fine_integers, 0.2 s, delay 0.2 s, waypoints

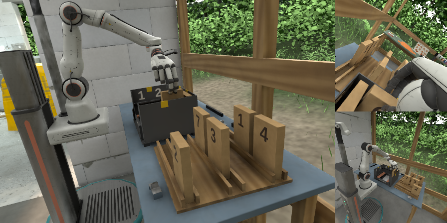R 523 -213 247, 0 -23 -97, 1 -97 23, 24, tips 21 43 176, 33 88 178, 8 89 177, -14 60 80, -31 59 72. Base. Camera 272 -1166 475, 21 92 -32, 96 -26 -11
52295,-21312,24705,29097,90,44,2420,2113,4281,17609,3294,8811,17791,810,8852,17716,-1411,6029,7995,-3091,5919,7218,0,0,0

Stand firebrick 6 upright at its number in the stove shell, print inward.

52436,-21557,22705,28969,224,5,969,2534,7593,16414,3055,7049,17179,801,7545,17052,-1432,6065,7986,-3031,5918,7203,37,-13,14
